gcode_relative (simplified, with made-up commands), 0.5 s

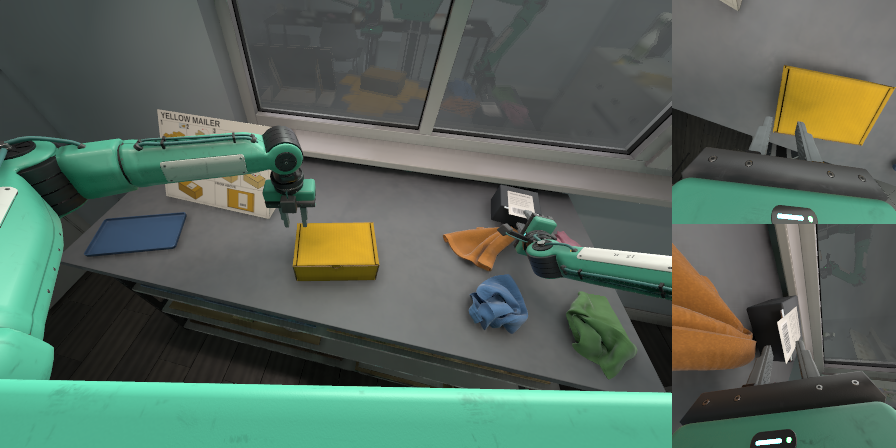R 650 -564 86, 88 -33 -34, 32 -11 94, 34. L 552 109 182, -2 -1 -100, 3 -100 1, 34. Base. Head 1 50. Camera 133 0 678, 64 1 -77, 2 -100 0

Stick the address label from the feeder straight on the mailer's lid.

T1 G91 G1 X18.2 Y-7.1 Z3.1
